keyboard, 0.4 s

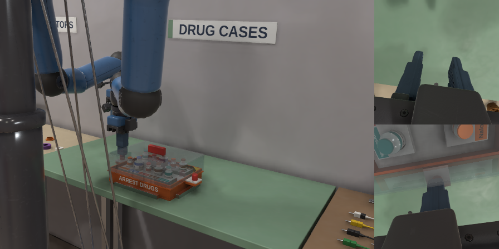R -195 377 1148, 1 100 1, -52 1 -85, 0. L -244 325 1362, 0 100 1, -53 1 -85, 38. Base. Camera 449, 1 23 97, 100 -5 0

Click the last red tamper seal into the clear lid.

R> r27 w1
